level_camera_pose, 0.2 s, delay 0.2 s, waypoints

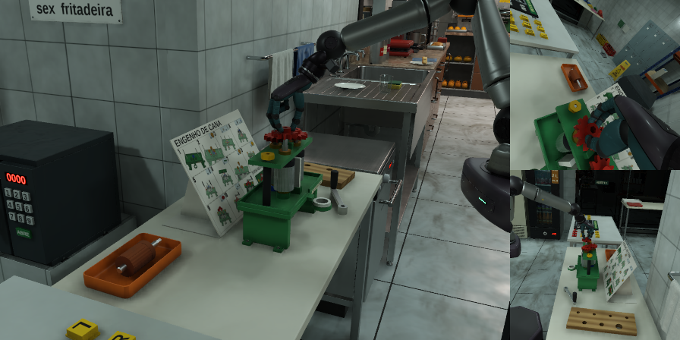R 85 328 1236, -1 100 0, -98 -1 -18, 18, tips 15 29 124, 24 62 125, 6 62 126, -10 43 55, -22 42 51. Base. Camera 1380, 0 34 94, 100 -1 0
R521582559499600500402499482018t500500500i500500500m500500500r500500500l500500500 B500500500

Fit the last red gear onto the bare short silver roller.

R521587559498600500402498482003t501518494i498492498m500490496l501499501
